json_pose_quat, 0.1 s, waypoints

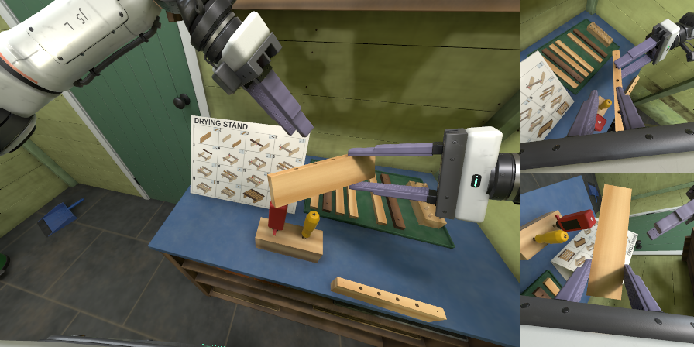R 423 -164 1115, 47 77 -43, 45 21 87, 60. L 443 -35 1191, 1 -68 -73, -78 -46 43, 34. Base. Head 5 45. Camera 151 7 1357, 70 6 -71, 9 -100 0
{"right": {"position": [0.423, -0.164, 1.115], "rotation": [0.073, 0.341, 0.775, 0.527], "gripper": 0.060}, "left": {"position": [0.443, -0.035, 1.191], "rotation": [0.329, 0.841, -0.399, 0.160], "gripper": 0.034}, "base": [0.000, 0.000, 0.000], "head": [0.088, 0.784]}

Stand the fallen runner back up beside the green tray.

{"right": {"position": [0.422, -0.164, 1.115], "rotation": [0.071, 0.346, 0.775, 0.524], "gripper": 0.049}, "left": {"position": [0.449, -0.080, 1.193], "rotation": [0.371, 0.817, -0.425, 0.118]}, "head": [0.092, 0.775]}
